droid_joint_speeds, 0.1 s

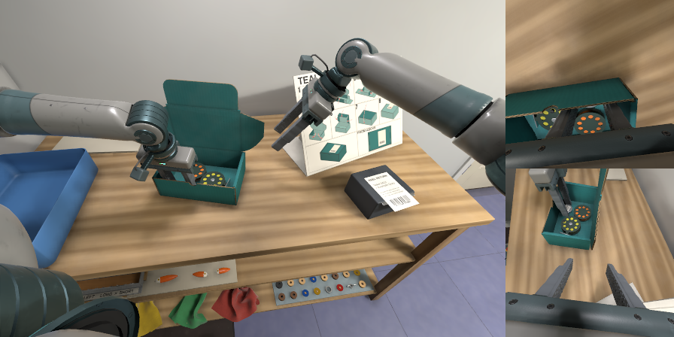R joints 88 6 -79 72 107 -73 139, 636 185 144, -14 54 -83, 97 26 0, 70. L joints 107 76 -118 135 73 -77 76, 457 407 18, 20 5 -98, -25 97 0, 48. Torso joints 580. Base. Head 24 44. Camera 130 48 530, 65 28 -70, 40 -92 1

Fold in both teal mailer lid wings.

[0.00, 0.00, 0.00, 0.01, 0.00, 0.00, 0.00, 0.45, 0.31, 0.04, 0.25, 0.04, 0.46, -0.34, -0.12, 0.63, 0.000, 0.000, 0.000, 0.00, 0.00, 0.00]
